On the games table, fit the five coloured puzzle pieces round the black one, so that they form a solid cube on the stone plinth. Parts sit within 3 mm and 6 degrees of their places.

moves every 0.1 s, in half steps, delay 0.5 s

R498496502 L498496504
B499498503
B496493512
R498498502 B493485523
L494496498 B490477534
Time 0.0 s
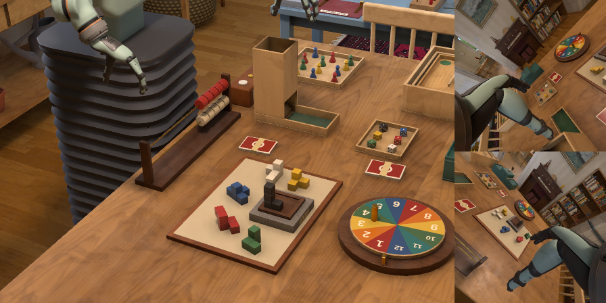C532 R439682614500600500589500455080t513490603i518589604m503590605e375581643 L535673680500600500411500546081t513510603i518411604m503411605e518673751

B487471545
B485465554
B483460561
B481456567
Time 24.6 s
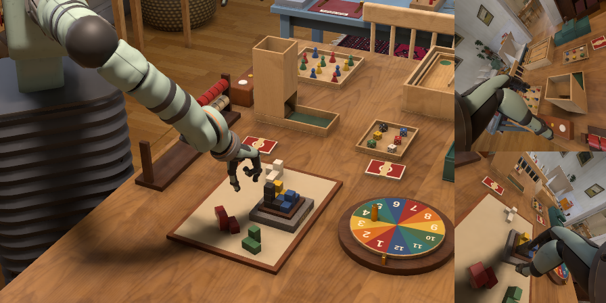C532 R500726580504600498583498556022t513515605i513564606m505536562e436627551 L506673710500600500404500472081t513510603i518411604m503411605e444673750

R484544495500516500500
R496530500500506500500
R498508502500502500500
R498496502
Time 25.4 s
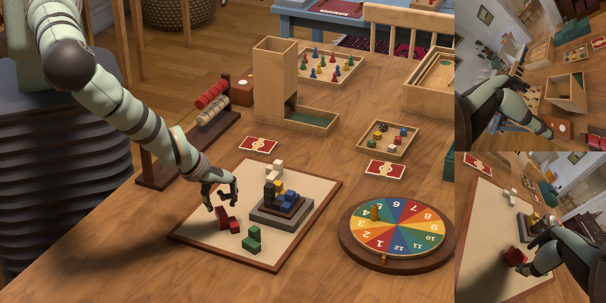C532 R489739577500600500596500529022t513515605i513564606m505536562e427637547 L506673710500600500404500472081t513510603i518411604m503411605e444673750

R496498500
hold
hold
R496484506492500497500
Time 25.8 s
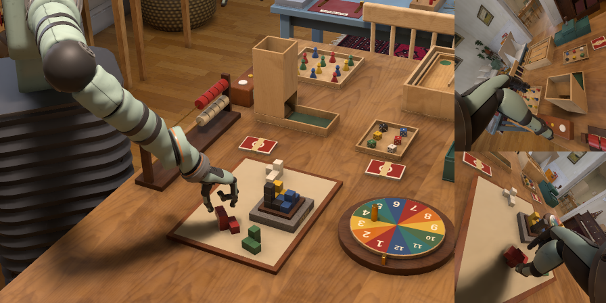C532 R489739577500600500596500529022t513515605i513564606m505536562e427637547 L505673710500600500404500472081t513510603i518411604m503411605e444673750

R495474510482500495500
R495478510471500492500
R495490510467500490500
R496508506478500493500
R498518500488500497500
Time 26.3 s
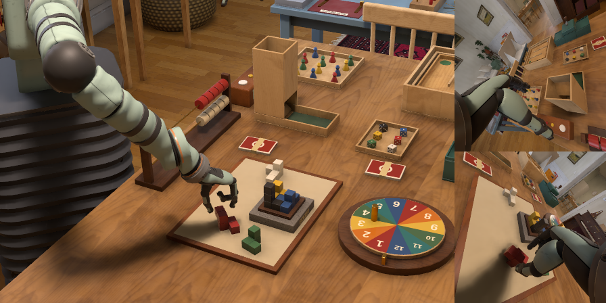C532 R489738577501600497596499529022t513515605i513564606m505536562e427637547 L506673710500600500404500472081t513510603i518411604m503411605e444673750

R498512498
R498502500
hold
hold
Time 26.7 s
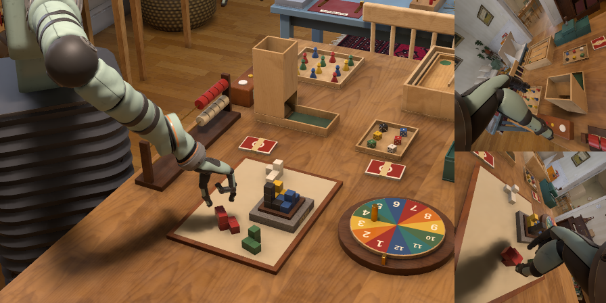C532 R488736578507597477596500529022t513515605i513564606m505536562e428638547 L505673710500600500404500472081t513510603i518411604m503411605e444673750

R498506502500500498500
R500516500t500504500i500497500
R500520498t500506500i500494500
R498520498
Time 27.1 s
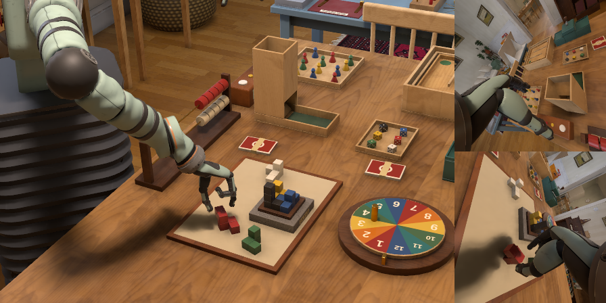C532 R489739578507597475596500529022t513515605i513564606m505536562e428641547 L506673710500600500404500472081t513510603i518411604m503411605e444673750

R498514500t500505500i500494500
R498506500t500505500i500494500
R498502500t500505500i500494500
Rt500505500i501494500
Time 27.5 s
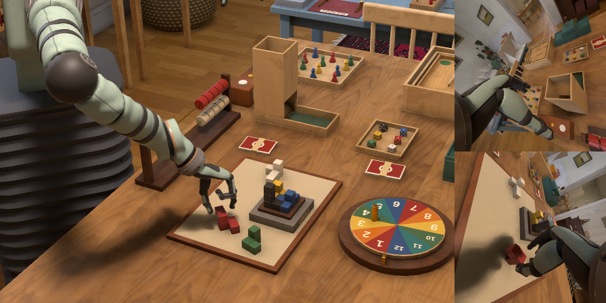C532 R489742578508597475596499529018t513518605i513561606m505536562e427645547 L505673710500600500404500472081t513510603i518411604m503411605e444673750

Rt500503500
Rt500506498i501493498
Rt501512496i502487495m500500498
Rt501517494i502483493m500500497
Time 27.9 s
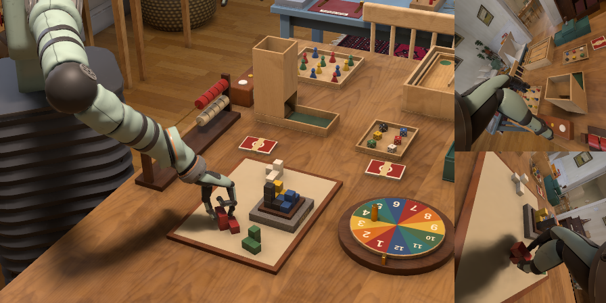C532 R489745578508597475596499529009t513524605i513554606m505536562e426648547 L505673710500600500404500472081t513510603i518411604m503411605e444673750

Ri502485494
Rt502517494i503484494m500500497
R498494500
R498480500m500500497
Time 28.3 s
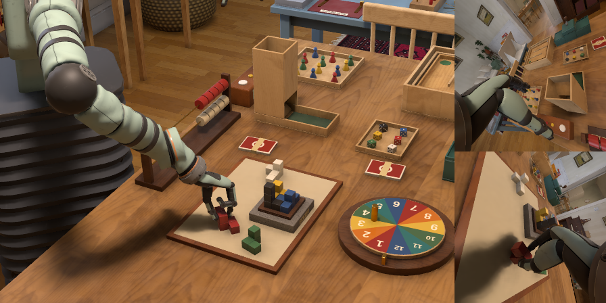C532 R489745578508597475596499529007t513524605i513552606m505536562e426648547 L505673710500600500404500472081t513510603i518411604m503411605e444673750

R498460502500502500500
R498436502500510500500
R500418502500518500500t502516495m500500498
R512406507500534500500
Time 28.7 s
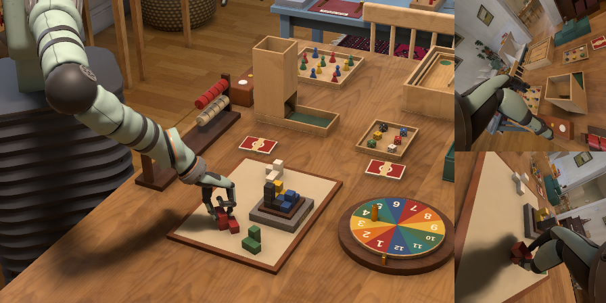C532 R489745577508597475596499529006t513525604i514552605m505537558e426648547 L505673710500600500404500472081t513510603i518411604m503411605e444673750

R531404514500548500500
R560428524500556498500i501484494m500501498
R584458535500560500500e532622504
R597484542500558502500e564656528
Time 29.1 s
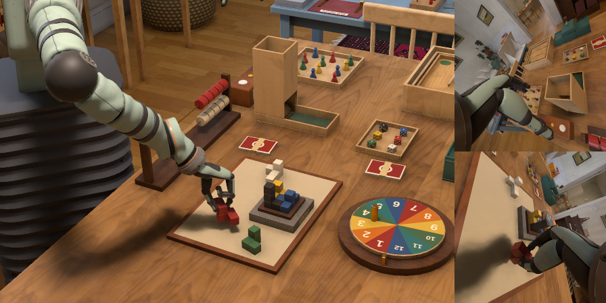C532 R489735578507597475597499524006t513525604i515552605m505537556e429635547 L506673710500600500404500472081t513510603i518411604m503411605e444673750

R597498548500552502500
R581514543500538500500
R560526534498524498500
R529534520498512498500
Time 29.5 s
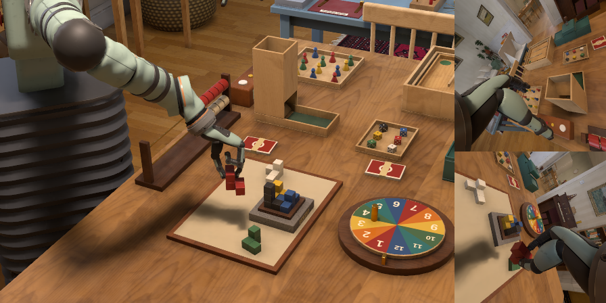C532 R502717582496597475598499480006t513525604i513552605m505537553e435640549 L505673710500600500404500472081t513510603i518411604m503411605e444673749

R504534508
R496520500
R498506500
hold
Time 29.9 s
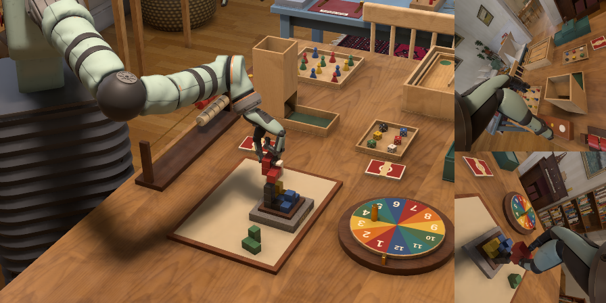C532 R520720591487597477588500452007t513525604i513552605m505538553e450664561 L506673710500600500404500472081t513510603i518411604m503411605e444673749

R498498502
hold
R492498500498500496500
R490502501496500494500
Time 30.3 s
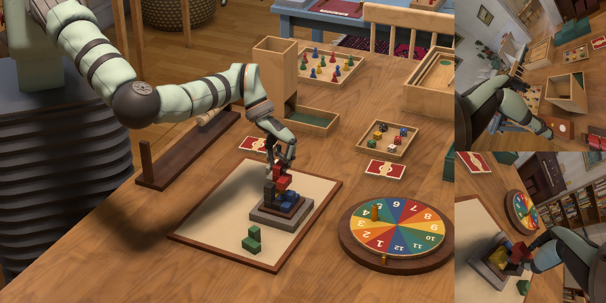C532 R521725591487597477587500450007t513525604i513552605m505538553e451668564 L505673710500600500404500472081t513510603i518411604m503411605e444673749

R490502501
R488504501
R488504499
R490502499
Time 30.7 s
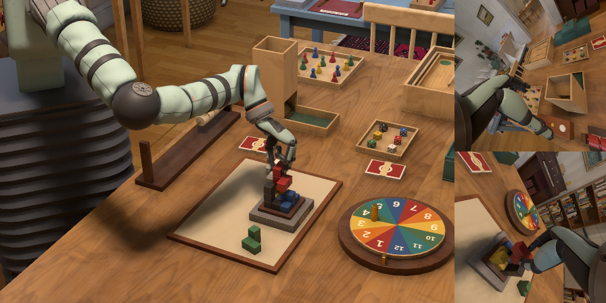C532 R521726591488597477587498451007t513525604i513552605m505538553e451668563 L506673710500600500404500472081t513510603i518411604m503411605e444673749

R494502500
R496504502
R498504502
R498504502
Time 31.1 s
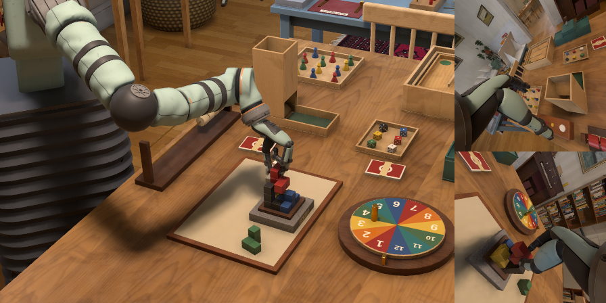C532 R519727591490596475587497451007t513525604i513552605m505538553e449668563 L506673710500600500404500472081t513510603i518411604m503411605e444673749

R498506500
R498506500
R496506500
R496506502
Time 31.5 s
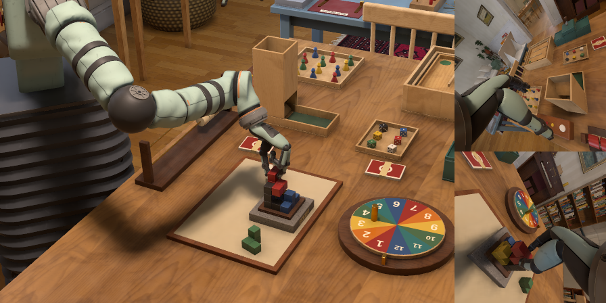C532 R518729591490596475587497451007t513525604i513552605m505538553e449669563 L506673710500600500404500472081t513510603i518411604m503411605e444673749

R498506502
R498506502
R498506500
R498504500
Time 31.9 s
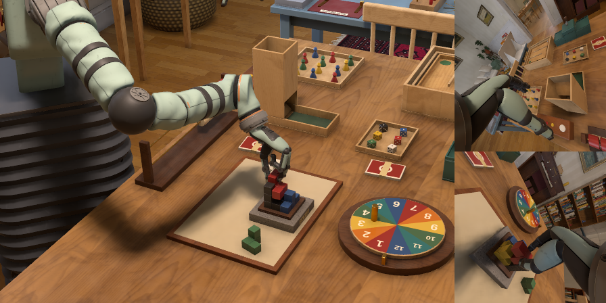C532 R518731591490596475587497451007t513525604i513552605m505538553e449670563 L506673710500600500404500472081t513510603i518411604m503411605e444673749

hold
hold
Rt502513496i502488496
R498500500t501504499i501496499
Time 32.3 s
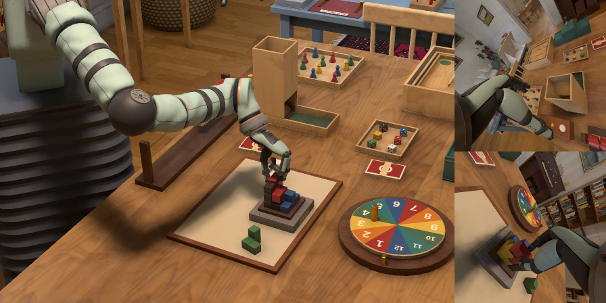C532 R518733591490596475587497451007t513525604i513552605m505538553e449671564 L506673710500600500404500472081t513510603i518411604m503411605e444673749

Rt500499500i500501500
R496498502t500499500i500501500
Rt500498500i500501500
R498492500t500498500i500502500
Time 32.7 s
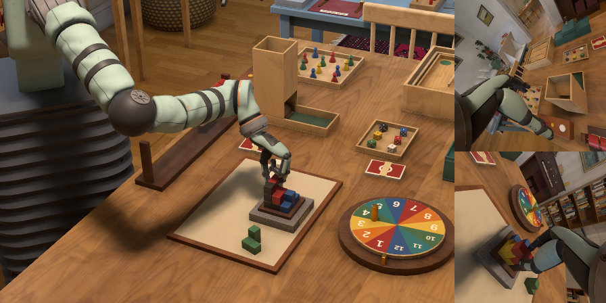C532 R518734591490596475587497451007t513525604i513552605m505538553e449672564 L505673710500600500404500472081t513510603i518411604m503411605e444673749

R498480502t500494500i500506500m500500501
R498468500t500498500i500503500m500499503
R489466483502502498500t500493500i500507500m500499506
R477472459508504496500t500490500i500510500m500499506
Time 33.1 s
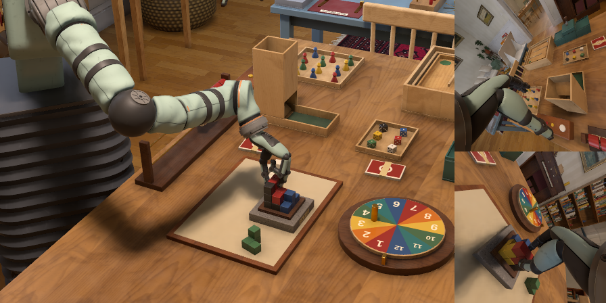C532 R518734591490596476587497451010t513523604i513554606m505538553e449672564 L506673710500600500404500472081t513510603i518411604m503411605e444673749

R468488440519508489500t500486500i500514500m500500505
R463500428531512482500m500500504
R461506426541516475500
R461510428544518469500e429434460
